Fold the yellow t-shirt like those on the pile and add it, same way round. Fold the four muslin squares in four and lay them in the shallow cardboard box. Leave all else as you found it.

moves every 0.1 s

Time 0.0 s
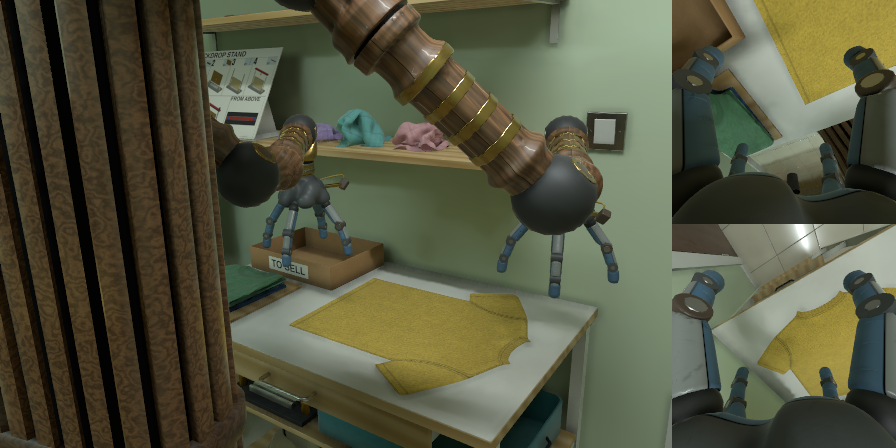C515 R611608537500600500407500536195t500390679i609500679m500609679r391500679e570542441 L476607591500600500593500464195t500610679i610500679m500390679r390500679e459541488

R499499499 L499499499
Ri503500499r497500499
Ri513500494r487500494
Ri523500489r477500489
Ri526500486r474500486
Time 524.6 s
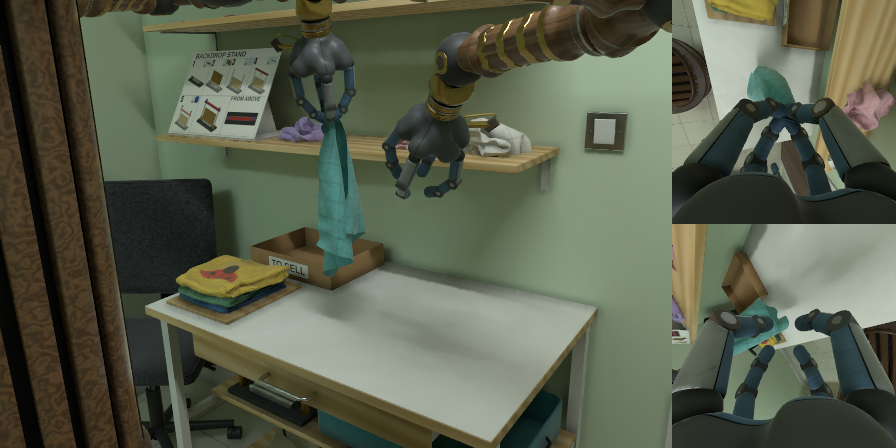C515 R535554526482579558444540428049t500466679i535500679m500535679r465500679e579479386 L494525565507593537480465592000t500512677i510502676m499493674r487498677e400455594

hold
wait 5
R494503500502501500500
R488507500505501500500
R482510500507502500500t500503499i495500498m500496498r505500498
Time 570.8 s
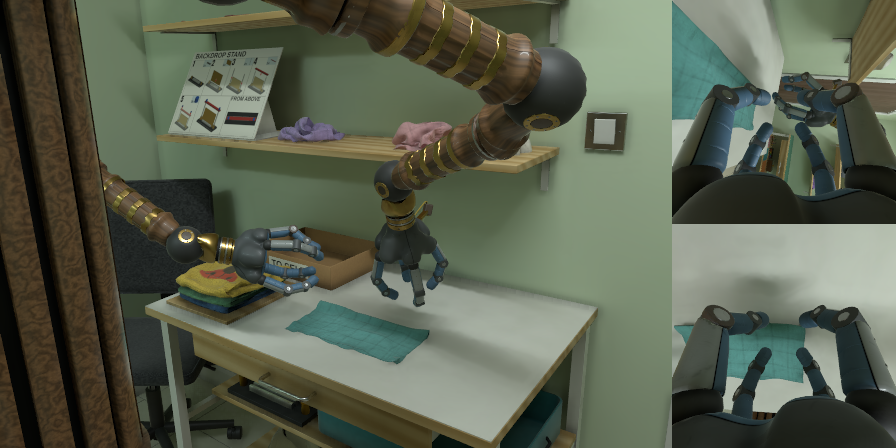C515 R537621553516594530515528405065t500458679i542500679m500542679r458500679e567508449 L481607559596525515506432573059t500539679i539500679m500461679r461500679e333528569

R499500502499500499500 L503501496488492503500
R500499502499500499500 L503502496488493503500
R499499502499500500500 L503501496488493504500
R498500502499500500500 L503501496488492504500t500501500i501500500r499500500
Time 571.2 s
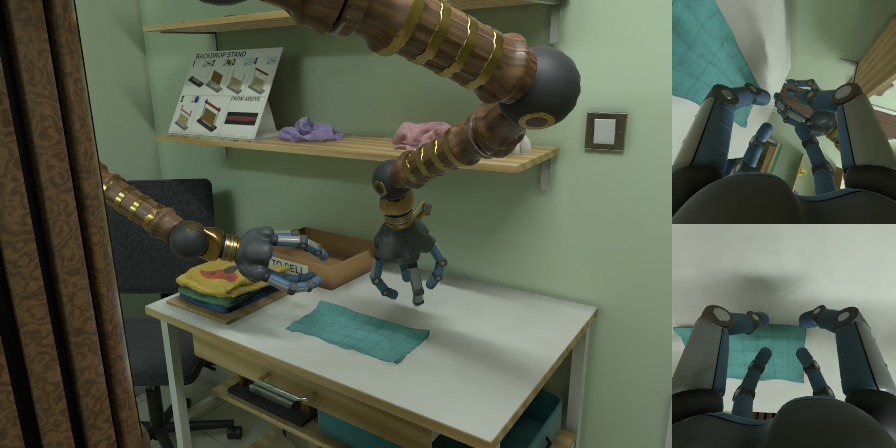C515 R537622554517594528515526405065t500458679i542500679m500542679r458500679e567508451 L483608558592533521500448585059t500539679i539500679m500460679r461500679e333529568

R498500502 L503501496488492504500
R499500502499500499500 L503502496488493504500
R499500502 L503502496488493504500
R498500503499500500500 L502502496488493504500m500499500r499500500
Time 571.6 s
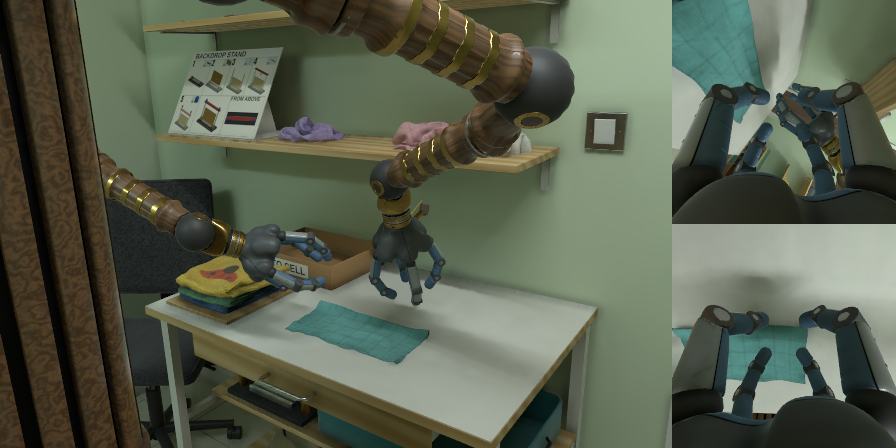C515 R537622556518595527515524404065t500458679i542500679m500542679r458500679e566508454 L484610557587542524491465593060t500540679i540500679m500460679r460500679e337528571

R498500503499500500500 L503502496488492504500
R498500502 L503502496488492504500
R498500502499500499500 L503502496488493504500
R498500502 L503502497488493503500
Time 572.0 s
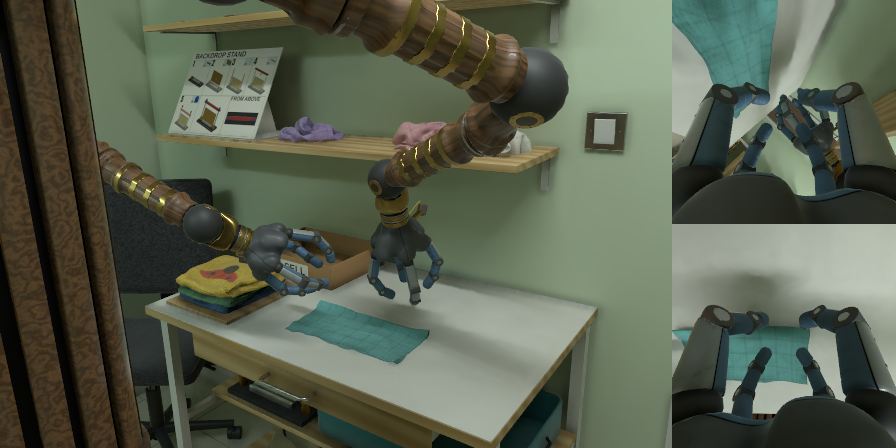C515 R536622557518595525515523404065t500458679i542500679m500542679r458500679e564508456 L485612556582552525482483597061t500540679i540500679m500460679r460500679e342527573

R498500503499501500500 L503502497489492503500
R498500503 L503502496490490503500t500501500i501500500
R498500502 L503502495491489502500
R498500502 L503503495492488501500
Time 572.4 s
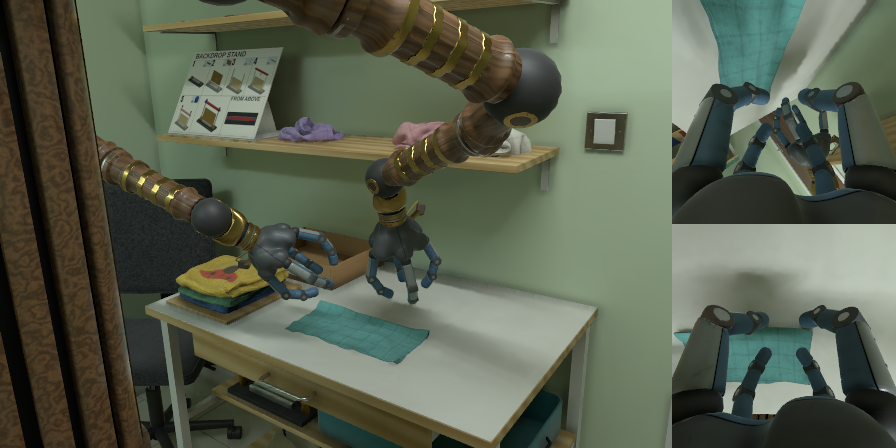C515 R535623559518595524514522403065t500458679i542500679m500542679r458500679e563508458 L486613555576559527468498595062t500541679i541500679m500460679r460500679e345529573

R498500503 L503503496492488501500
R498500503 L503503496492488501500
R497501503 L503502496492487501500
R497501504 L503502495492487501500m500499500r499500500
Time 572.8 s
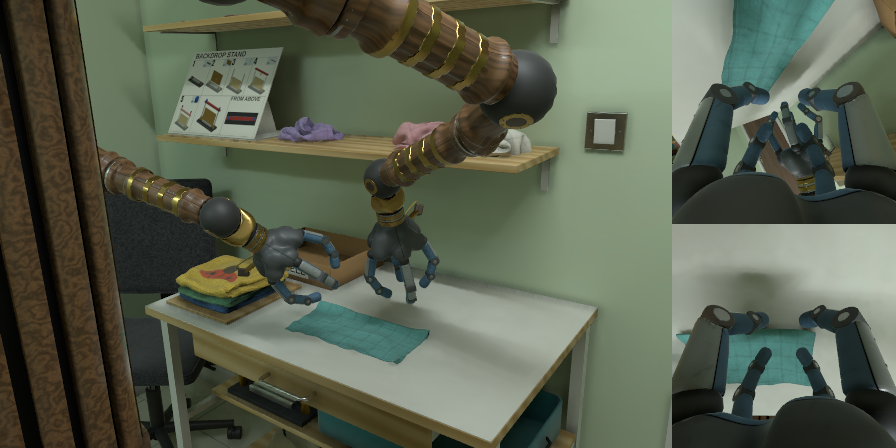C515 R534623561518595524515522403065t500458679i542500679m500542679r458500679e562509460 L488615554570564533450509586062t500541679i541500679m500460679r460500679e347537567

R497500504 L503503495492488501500
R497500503 L503503496492488501500
R497501504 L503504495492487501500
R497501504 L503504495493487501500
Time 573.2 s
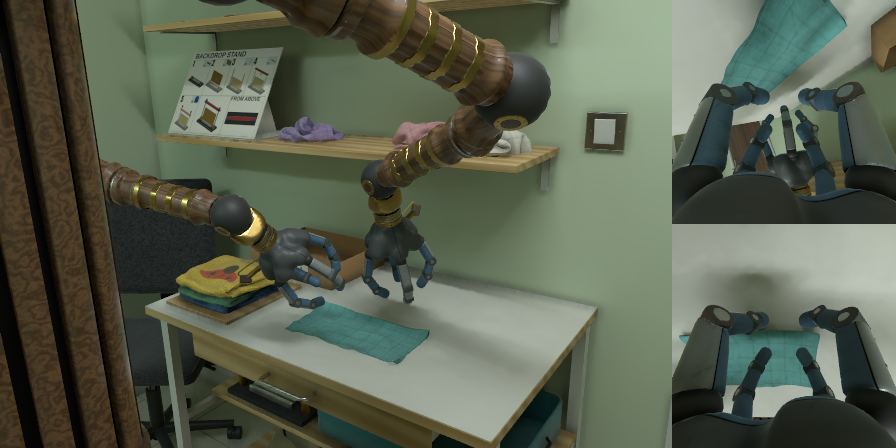C515 R533624563518595524514522403065t500458679i542500679m500542679r458500679e561509462 L489617552562569537435519573063t500541679i541500679m500459679r459500679e350545561

R496501504 L503504495493488501500
R495502504 L503504496492488501500t500501500i501500500
R495502504 L504504496492488501500
R495502504 L504505495492488501500
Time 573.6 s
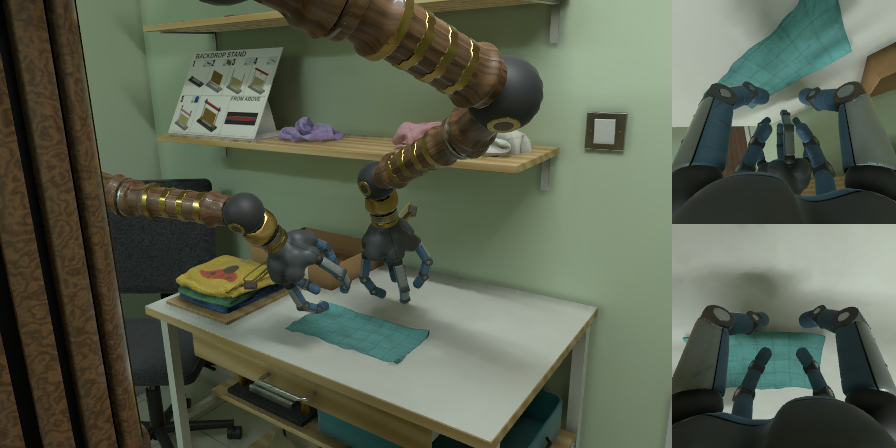C515 R531625565518595524515522403065t500458679i542500679m500542679r458500679e559510465 L490619551554575539422526557063t500542679i542500679m500459679r459500679e354552553

R494503505 L504506495492487501500
R494503505 L504506496492487501500
R494503504 L504506495492488501500
R493503504 L505507495493488501500
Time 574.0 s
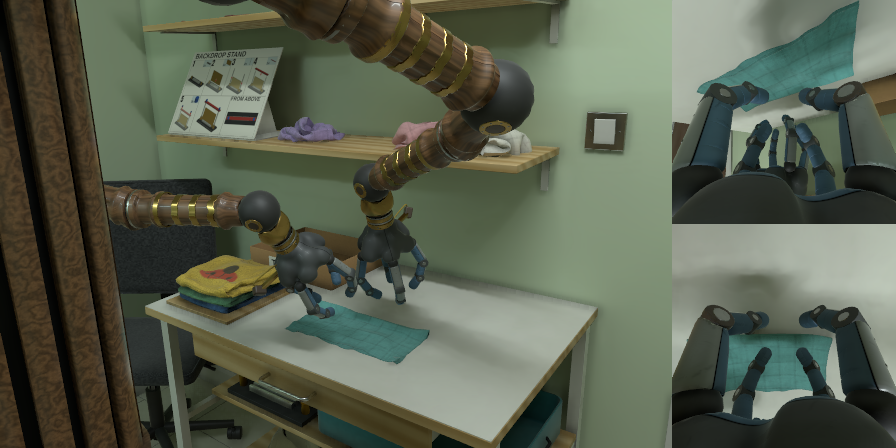C515 R529627568518595524514522403065t500458679i542500679m500542679r458500679e557511467 L492622549545580539412531537064t500542679i542500679m500459679r459500679e359559544

R491505505 L506509496494487500500
R491507506 L507511496494487500500
R489511506 L508514497495486500500
R487514506 L509517498495486499500
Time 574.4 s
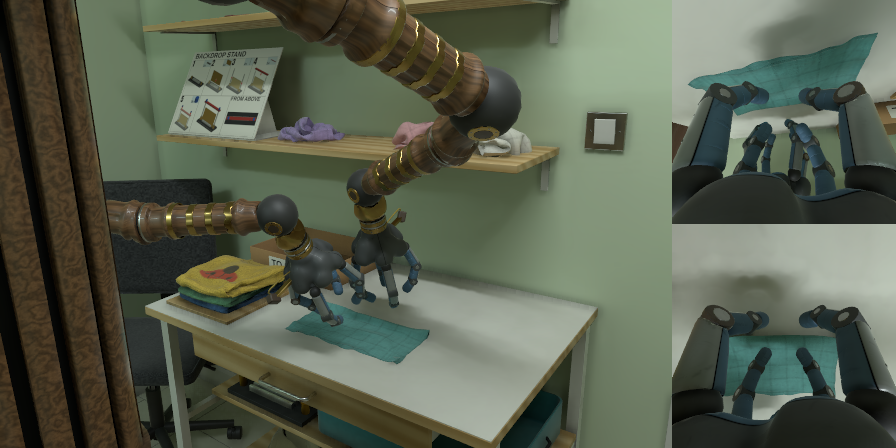C515 R525631570518595524515522403065t500458679i542500679m500542679r458500679e553514471 L495628548537584539407534515064t500542679i542500679m500459679r459500679e366566533

R487514506 L509517498496488499500
R489512506 L508516499497490499500
R491510504 L506512499498492499500
R493507502 L504507499498494499500
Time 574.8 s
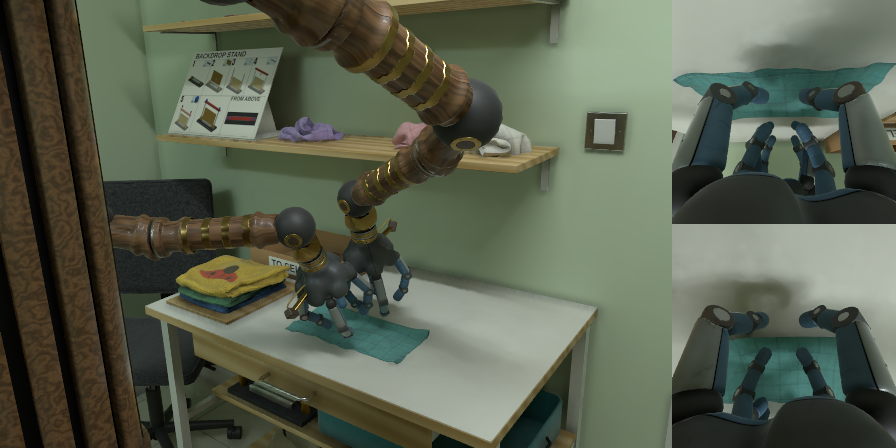C515 R520637573518595524515522403065t500458679i542500679m500542679r458500679e547518474 L499635548531586540406535497064t500542679i542500679m500459679r459500679e373571523

L501503499
hold
hold
R499499500
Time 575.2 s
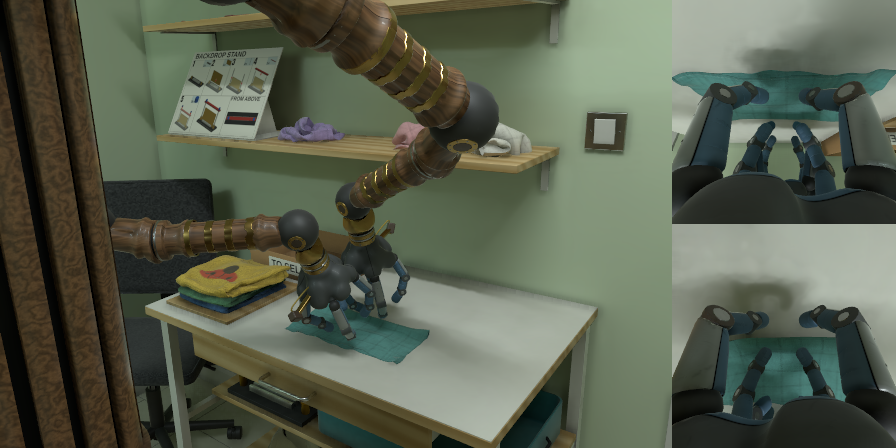C515 R519638573518595524515522403065t500458679i542500679m500542679r458500679e547519475 L499636548531586540407536495064t500542679i542500679m500459679r459500679e374571522

hold
hold
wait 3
R499501499 L499501500
R499503499 L499503500
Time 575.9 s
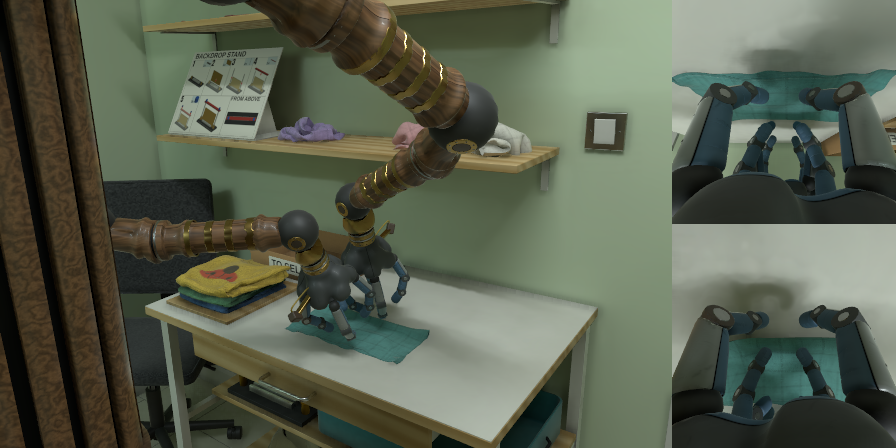C515 R519638573518595524515522404065t500458679i542500679m500542679r458500679e546519475 L499637548531586540407536495064t500542679i542500679m500459679r459500679e373571522

R499505499500499499500 L499505500
R500506499 L500506500500500501500
R500506499 L500506500
R499505500 L500505500
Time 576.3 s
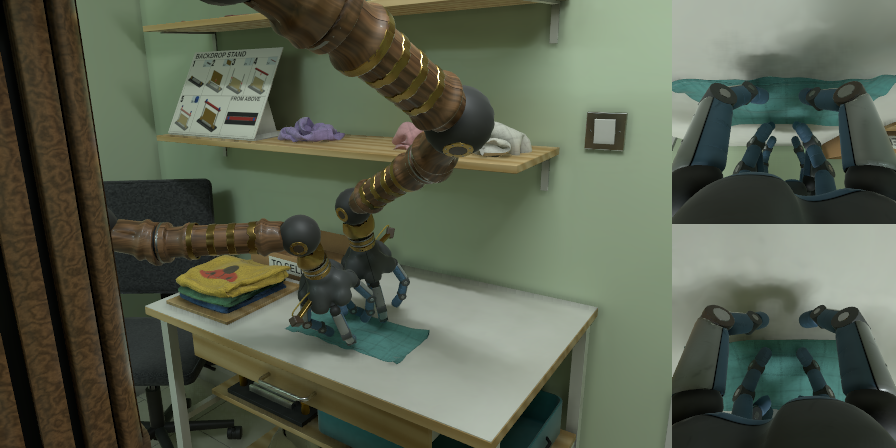C515 R519641573519595524515522404065t500458679i542500679m500542679r458500679e545520475 L500640548530587540406535495064t500542679i542500679m500459679r459500679e374572521

R499503500 L499504501
R500502499 L499502500
hold
L499500499
hold
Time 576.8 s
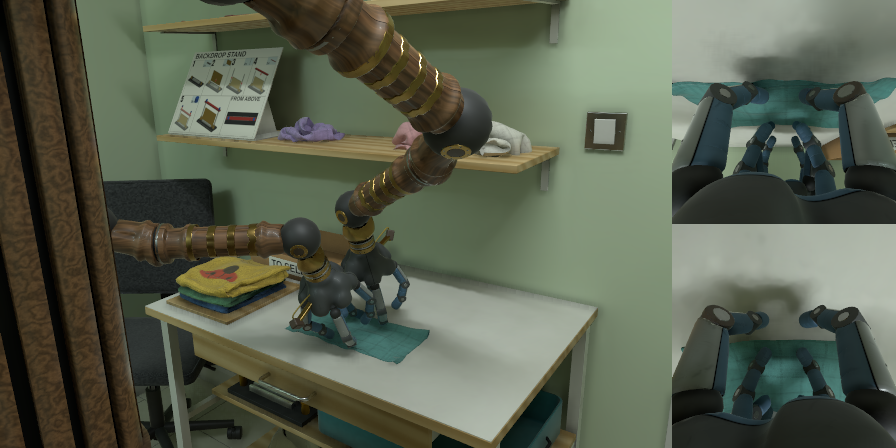C515 R519642573519595524516522404065t500458679i542500679m500542679r458500679e544521475 L500641548530587540406535495064t500542679i542500679m500459679r459500679e374572521

hold
hold
R499500500 L499500500
hold
R499500499 L500500500
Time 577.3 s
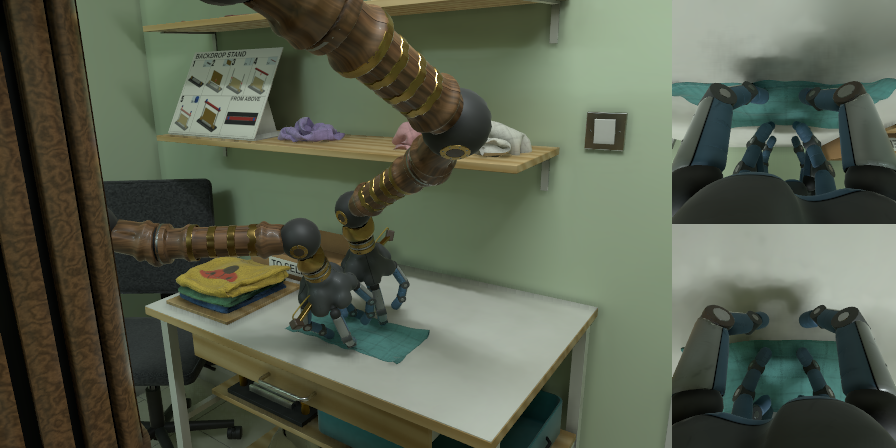C515 R519642574519595524516522404065t500458679i542500679m500542679r458500679e544521476 L500641549530587540406535495064t500542679i542500679m500459679r459500679e374572521

R500500499 L500500500
R500501500 L500501500
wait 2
R500500499
L500501500
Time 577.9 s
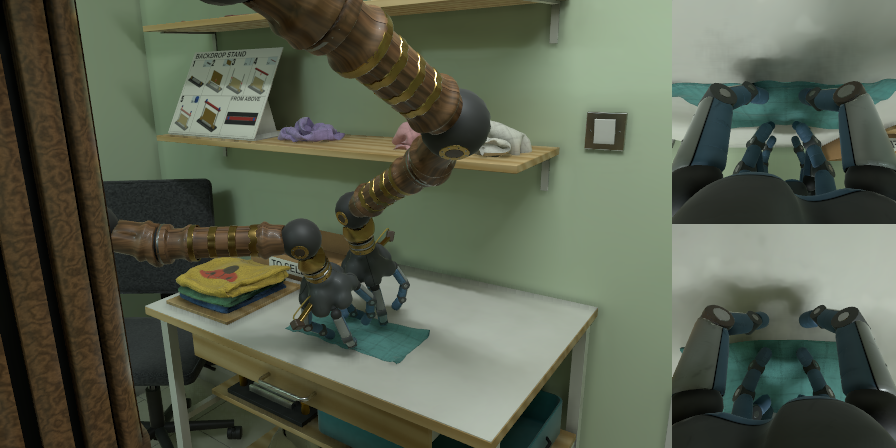C515 R519643574519595524516522404064t500458679i542500679m500542679r458500679e544522476 L500642549530587540406535495063t500542679i542500679m500459679r459500679e375572521

R500501500
hold
Li501501500
hold
Rm500501501r498500501 Lt500502501
R499500499t500502500i498500500m500499501r501500501 L499501499t500499501i499501501m500501500r501500500
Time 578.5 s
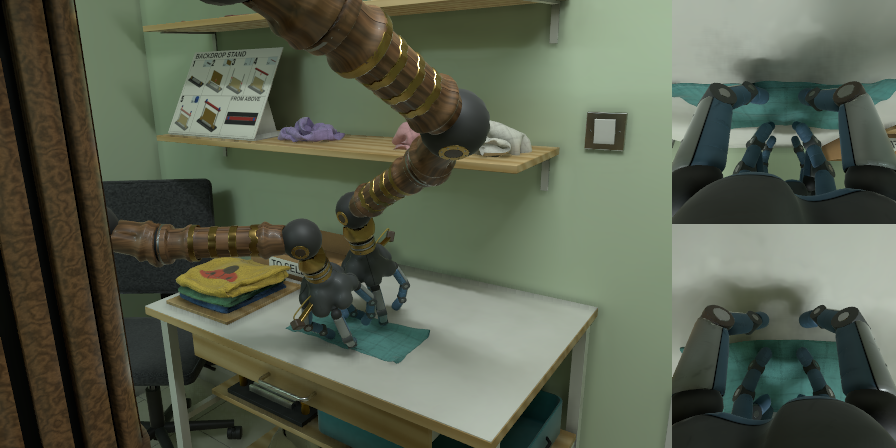C515 R519643574519595524515521404064t500458679i542500679m500542679r458500679e544522476 L500642549530587540406534495063t500541679i542500679m500459679r459500679e375572521

Rt500503499i495500499m500496499r504500499 Lt500498500i496500499m500505499r505500499
R499501498t500502500i498500500m500498500r502500500 L499502499t500494498i490500497m500511496r512500496
R499501498t500502499i497500499m500496499r504500499 L499502498t500488495i482500493m500518493r519500493
R498501498t500507497i490500496m499489496r511500496 L498501498t500486494i479500491m500521491r521500491
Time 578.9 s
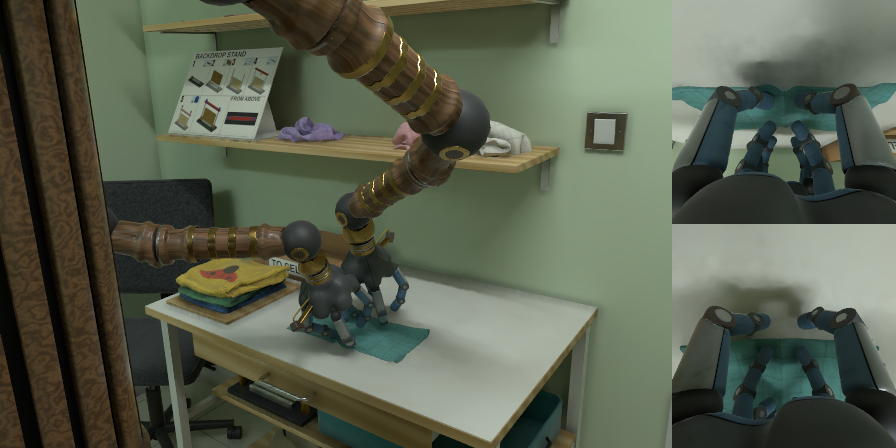C515 R519643573519595524516522404057t500461678i538500678m501537678r463499678e544522476 L500643548530587540406535495038t500531675i528500674m500473674r473500674e375572521

R498501498t500504501i496500501m499497501r502501501 L498500498t500487495i481500492m500519492r518500492
R498500498t500501502m500499502r501501502 L498500498t500494498i492500497m500508497r508500497
R498500498t500501502i500500502m500501502r499500502 Lt500511506i515500509m500484509r484500509
R498501497t500504499i494500498m500496499r504500499 L498501499t500511506i515500509m500485509r485500509
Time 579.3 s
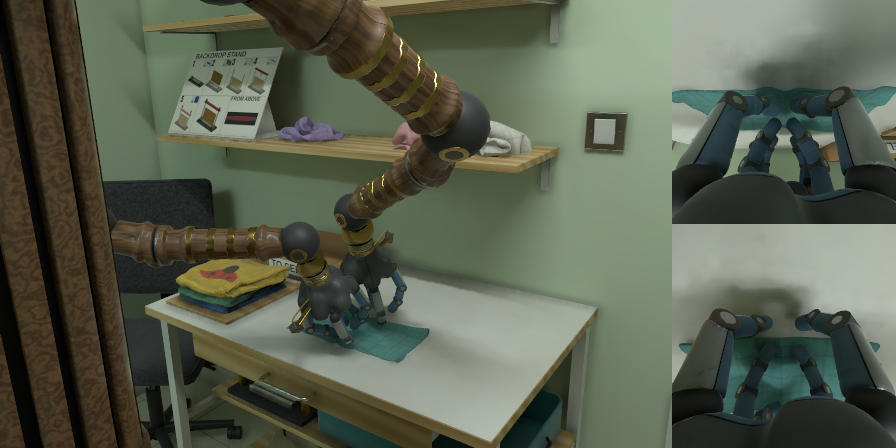C515 R519644573519595525516522404048t500465679i534500679m501532678r468499678e544522475 L499643548530587540406535495033t500529676i524500675m500476675r476500675e374572521

Rt500511495i484500493m500486494r514500494 L498501498t500504503i505500504m500495504r495500504
R498501497t500504500i496500500m499498501r502501501 L498501498t500500502i502500502m500498502r498500502
Rt500501502 L499501498m500499502
R499500498t500499503i502500504m500502504r498500504 L499501498t500500501i497500499m500502499r503500499
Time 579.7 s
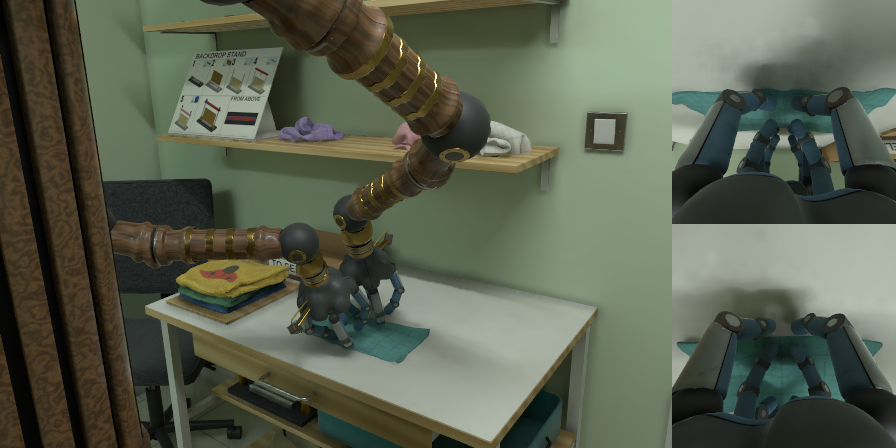C515 R518644572519595525516522404037t500470679i528500678m500527677r473500677e544522475 L499643548530587540406535495037t500528677i528499678m500471678r472500678e374572521

R499500498t500501500i500500501m500500501r499500501 L499502498t500491496i483501492m500518492r518500492
R498501498t500507497i491500496m500492497r508500497 L498503498t500483491i472501484m500529483r529500483
R498502498t500503500i498500500m500500501r500500501 L498502498t500483491i474500484m500527484r527500484
R498501498t500502499i496500498m500497499r503500499 Lt500489494i484500491m500516491r516500491
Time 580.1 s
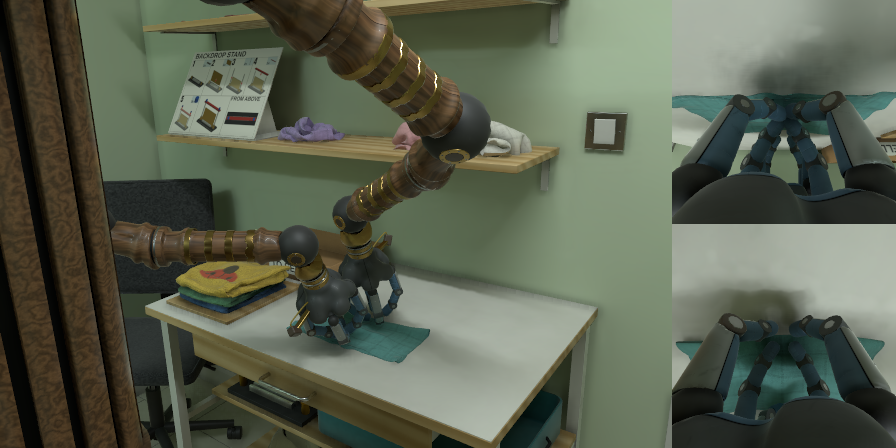C515 R518645572519595524515522404028t500475678i524500677m501523677r477499677e544523475 L498644547530587540406535495005t500515671i509502668m500490669r491502668e374572521

R499500498t500508496i488500494m499489494r511501494 L499499498t500494497i489498495m500512494r511498494
Rt500499500i501500500m499502501r498501501 Lt500510508i516498511m500485510r484498510
Rt500503499i496500499m500496499r504500499 Lt500507505i508498506m500493505r493498506
Rt500507497i491500496m500491496r509500496 Lt500510506i514498508m500487507r486499508
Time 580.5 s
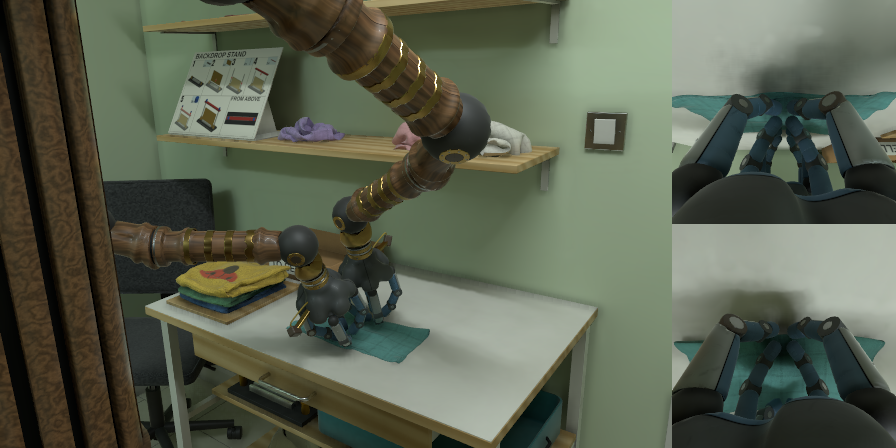C515 R518645571519595524515522404020t500478676i519500675m500518675r481500675e544523475 L498644547530587540406535495018t500520676i518500676m500482676r483500676e374572521

Rt500511495i486500492m500486492r514500492 Lt500504502i502500502m500498502r497500502
Rt500493503i508500504m500508504r492500504 Lt500499500i494500498m500505498r505500498
Rt500491505i513500507m500513507r487500507 Lt500497499i492500496m500509496r508500496
Rt500492505 Lt500499500i496500498m500504498r504500498
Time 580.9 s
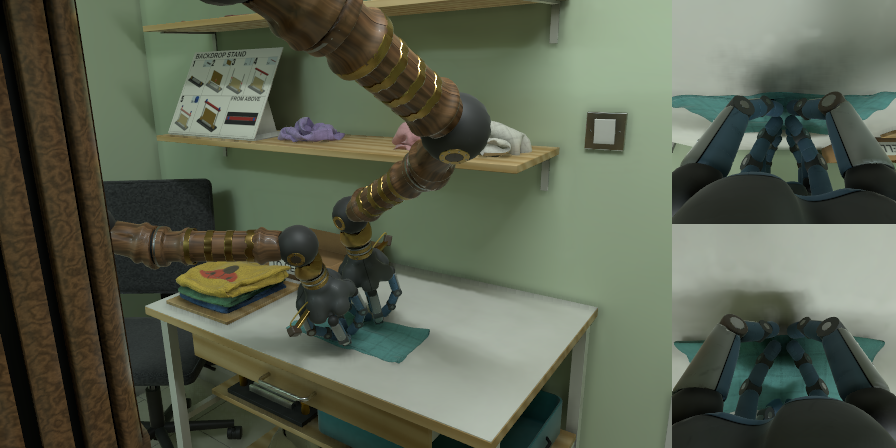C515 R518645572519595524516522404024t500476678i522500677m500520676r480500676e544523475 L498644547530587540406535495013t500519676i514500674m500486675r486500675e374572521

Rm500506503 Lt500506504i510500504m500491504r491500504
Ri502500501m500506503r495500503 Lt500508504
R500499499t500497500i504500501m500510503r491500503 L499498499t500510504i510500503m500490503r490500503
R500496500m500511503r490500503 L499497500t500510504i506500502r495500501
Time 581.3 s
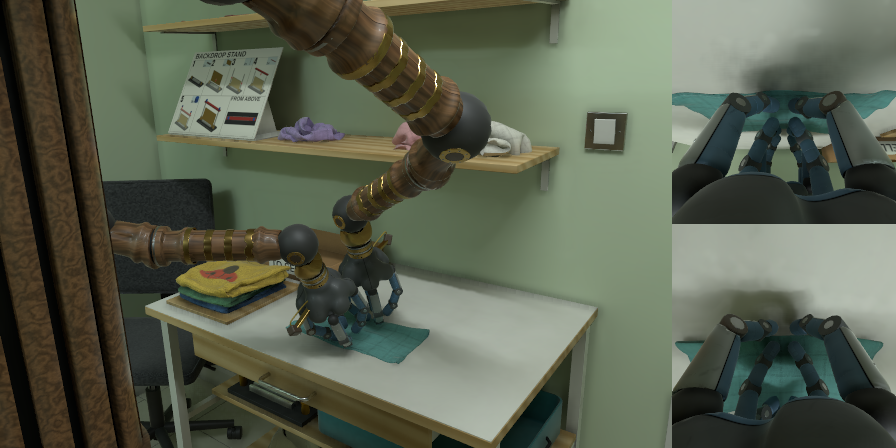C515 R518644572519595525516522404031t500474679i526500679m500524678r476500678e544523475 L498643547530587540406535495028t500523678i523500678m500475679r475500679e374572521

R501493501t500496500i505500500m501513502r488500502 L499495500t500512503i508500501m500495500r495500500
R502491503t500497500m501510502r490500502 L499493500t500510502
R503490503t500496500i504500500m500504500r497500500 L499493500t500509501i505500500m500496500r496500500
R502492503m500499499r501500499 L500495500499500500500t500503500m500497500r497500500
